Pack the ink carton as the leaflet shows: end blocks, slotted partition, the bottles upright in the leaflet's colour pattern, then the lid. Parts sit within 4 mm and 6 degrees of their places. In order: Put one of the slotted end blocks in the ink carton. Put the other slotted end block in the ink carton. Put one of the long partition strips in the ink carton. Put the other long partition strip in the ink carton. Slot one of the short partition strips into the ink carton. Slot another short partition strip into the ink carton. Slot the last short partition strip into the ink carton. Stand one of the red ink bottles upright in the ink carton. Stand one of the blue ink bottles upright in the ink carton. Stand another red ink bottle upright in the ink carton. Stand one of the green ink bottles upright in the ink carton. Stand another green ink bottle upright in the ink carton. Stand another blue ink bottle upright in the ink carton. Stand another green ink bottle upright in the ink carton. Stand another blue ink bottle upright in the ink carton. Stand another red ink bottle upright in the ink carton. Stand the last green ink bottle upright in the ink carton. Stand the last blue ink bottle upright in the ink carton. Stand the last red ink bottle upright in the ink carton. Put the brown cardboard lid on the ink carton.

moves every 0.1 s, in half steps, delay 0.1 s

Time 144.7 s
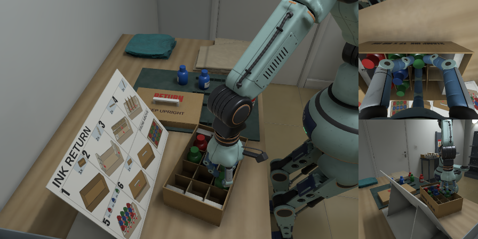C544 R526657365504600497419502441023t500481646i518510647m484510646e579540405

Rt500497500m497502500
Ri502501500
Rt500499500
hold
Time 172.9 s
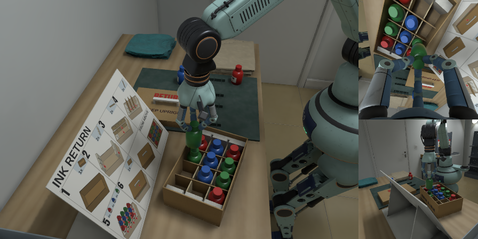C544 R504630382499600501408499539021t500482646i517510646m484508646e579536415

R479514454498502501500
R490516478
R496512493
R499506498
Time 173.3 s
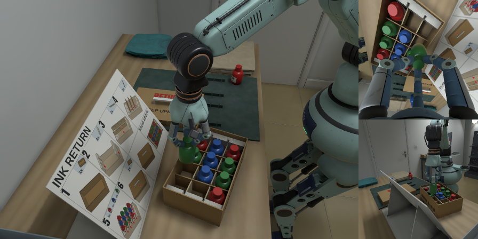C544 R500633376499600501408499540021t500482646i517510646m484508646e575541411

R500502500
hold
hold
R502524503497502499500
R503546505496502498500
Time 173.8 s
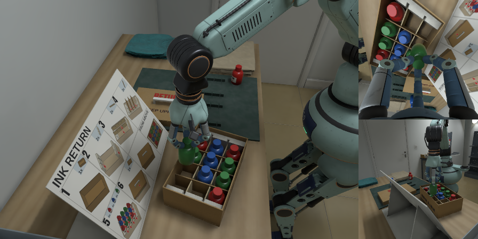C544 R500634375499600500408499540021t500482646i517510646m484508646e575541411

R502542503
R499526503
R501526502t500508497i491496496m510496496
R500532500
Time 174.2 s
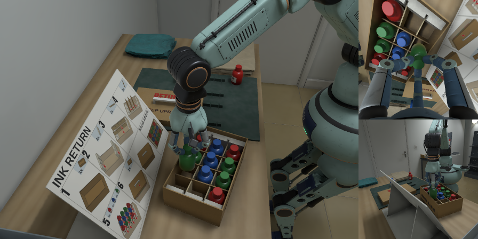C544 R501642376500600499409500541021t500482646i517510646m484508646e573544411

R500546500
R500556500
R502554499
R502546499t500505498i493496497m508496497
